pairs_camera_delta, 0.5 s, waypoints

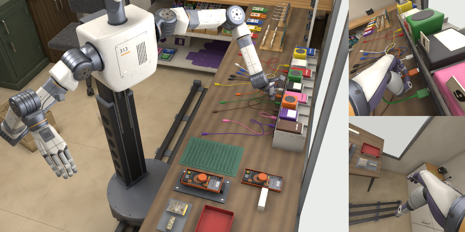R -360 146 1175, 7 75 66, 67 46 -58, 96, tips 15 -12 123, 21 106 124, 4 106 125, -13 107 122, -28 104 102. L 521 -96 1892, 39 75 54, -28 65 -70, 0, tips 18 -37 106, 19 -52 107, 7 -44 66, -9 -40 59, -21 -40 53. Base. Camera 1237, -6 -75 -66

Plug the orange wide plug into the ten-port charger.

R: position x=+0 y=+0 z=+0 | L: position x=+7 y=+1 z=-3 thumb thumb_x=+1 thumb_y=-7 thumb_z=-3 index index_x=+1 index_y=+6 index_z=-3 middle middle_x=+0 middle_y=-1 middle_z=-3 ring ring_x=+0 ring_y=-1 ring_z=-3 little little_x=+0 little_y=-1 little_z=-1 | base forward=+0 left=+0 turn_left=+0.0
